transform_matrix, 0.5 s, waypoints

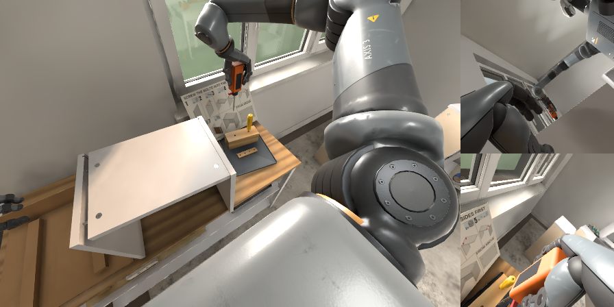R 623 -393 1174, 0 -1 -100, 4 -100 1, 36, tips 17 17 124, 26 69 125, 6 70 125, -14 61 121. L 492 335 1116, 3 -86 -50, -1 50 -86, 49, tips 17 -14 123, 27 -80 125, 6 -80 124, -13 -40 67. Base. Head -33 54. Camera 113 -40 1520, 50 -32 -80, -54 -84 0
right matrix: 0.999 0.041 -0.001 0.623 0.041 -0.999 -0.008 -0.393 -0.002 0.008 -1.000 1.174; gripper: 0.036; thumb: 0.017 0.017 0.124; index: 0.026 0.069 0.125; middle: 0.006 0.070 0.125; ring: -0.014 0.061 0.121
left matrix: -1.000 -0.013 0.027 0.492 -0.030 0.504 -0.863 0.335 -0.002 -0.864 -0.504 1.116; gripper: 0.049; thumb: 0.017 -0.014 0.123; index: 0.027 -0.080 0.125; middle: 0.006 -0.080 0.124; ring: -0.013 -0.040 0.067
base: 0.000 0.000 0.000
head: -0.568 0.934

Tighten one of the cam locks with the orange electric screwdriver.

right matrix: 0.990 0.141 -0.003 0.608 0.141 -0.990 -0.014 -0.365 -0.005 0.013 -1.000 1.287; gripper: 0.021; thumb: 0.020 0.050 0.114; index: 0.024 0.044 0.117; middle: 0.006 0.055 0.119; ring: -0.013 0.061 0.121
left matrix: -1.000 -0.012 0.029 0.492 -0.031 0.505 -0.863 0.335 -0.004 -0.863 -0.505 1.116; gripper: 0.050; index: 0.026 -0.080 0.125; middle: 0.006 -0.079 0.124
